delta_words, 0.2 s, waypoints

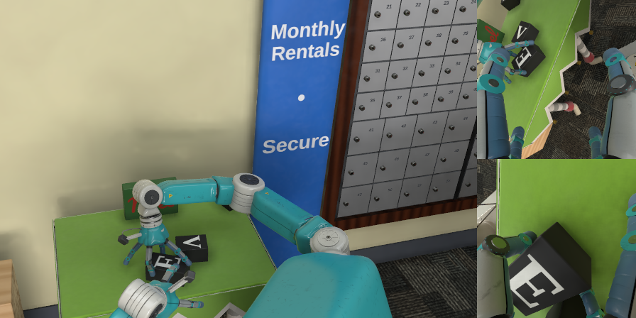R -181 1140 1259, 12 96 -27, 22 24 95, 64, tips 0 -38 123, 92 0 112, 0 39 123, -93 0 111. L -118 998 993, 17 67 72, 97 0 -23, 126, tips 0 73 123, 73 0 123, 0 -73 123, -73 0 123. Camera 1769, 2 53 85, 100 -4 0

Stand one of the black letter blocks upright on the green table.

R right 1 up 2 tipaway 0 close 15t500508498i495500504m500488498r505500504 L right 0
